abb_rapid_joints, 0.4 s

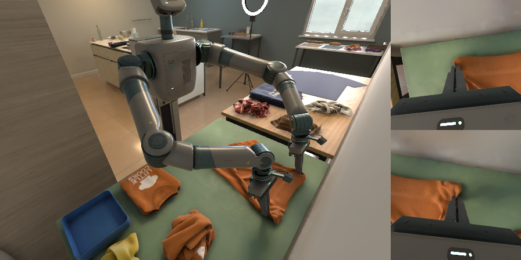R joints 67 25 -81 75 58 -75 52, 757 -158 26, 26 0 -97, 0 -100 0, 4. L joints 79 20 -102 67 75 -63 53, 777 143 25, 23 0 -97, 1 -100 0, 3. Torso joints 718. Base. Camera 852 -616 699, -59 57 -57, 72 70 -4
T_ROB_R: MoveAbsJ [67.4,24.8,-80.7,74.9,58.2,-74.7,51.6], vmax, fine, tool0;
T_ROB_R: g_MoveTo 3.5;
T_ROB_L: MoveAbsJ [79.3,20.4,-102.2,66.9,75.1,-62.7,53.1], vmax, fine, tool0;
T_ROB_L: g_MoveTo 3.0;
Set_torso [717.8];
Set_base [0.0,0.0,0.0];

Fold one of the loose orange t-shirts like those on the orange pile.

T_ROB_R: MoveAbsJ [67.0,24.5,-80.9,74.1,57.3,-73.8,51.5], vmax, fine, tool0;
T_ROB_R: g_MoveTo 0.2;
T_ROB_L: MoveAbsJ [79.3,19.6,-103.6,65.6,75.5,-61.4,52.9], vmax, fine, tool0;
T_ROB_L: g_MoveTo 0.0;
